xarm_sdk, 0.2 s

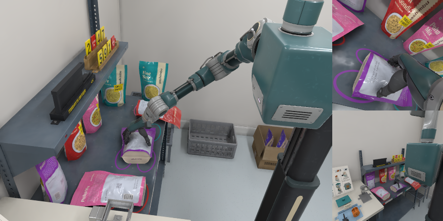R 489 -261 56, -9 1 -100, 99 -10 -9, 94, tips 15 -8 124, 21 101 125, 4 101 125, -12 102 121, -27 99 105. Base. Camera 315 654 850, 5 -83 -55, -99 -9 5
arm.set_servo_cartesian([489.3, -260.8, 55.9, -174.9, 0.1, 84.1])
arm.set_gripper_position(835)
arm.move_thumb(14.9, -8.3, 124.1)
arm.move_index(21.2, 100.6, 125.3)
arm.move_middle(4.0, 101.4, 125.3)
arm.move_ring(-12.2, 102.2, 121.4)
arm.move_little(-27.4, 98.7, 105.2)
base.move(0.0, 0.0, 0.0)

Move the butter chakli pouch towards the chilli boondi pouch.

arm.set_servo_cartesian([484.0, -264.7, 54.3, -175.2, 0.4, 67.1])
arm.set_gripper_position(825)
arm.move_thumb(15.0, -6.9, 124.9)
arm.move_index(20.4, 100.4, 125.2)
arm.move_middle(4.3, 101.0, 125.4)
arm.move_ring(-12.5, 100.6, 121.7)
arm.move_little(-27.9, 100.9, 103.8)
base.move(-0.1, -0.1, 0.0)
